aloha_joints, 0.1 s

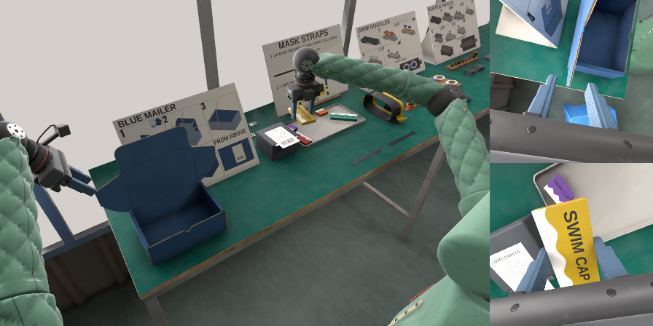R joints 110 46 -88 92 -76 105 -115, 804 -267 117, 0 -1 -100, -29 -96 0, 57. L joints -50 124 67 71 138 -101 -75, 801 498 227, -5 -51 -86, -100 10 0, 40. Torso joints 303. Base. Camera 78 538 782, 62 -45 -64, -62 -79 -4
[-0.866, 2.159, 1.163, 1.238, 2.410, -1.758, -1.313, 0.36, 1.919, 0.796, -1.538, 1.606, -1.321, 1.836, -2.000, 0.52, 0.303, 0.000, 0.000, 0.000]

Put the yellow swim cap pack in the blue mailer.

[-0.864, 2.160, 1.164, 1.237, 2.410, -1.759, -1.312, 0.36, 1.983, 0.747, -1.576, 1.639, -1.249, 1.812, -1.934, 0.43, 0.301, 0.000, 0.000, 0.000]
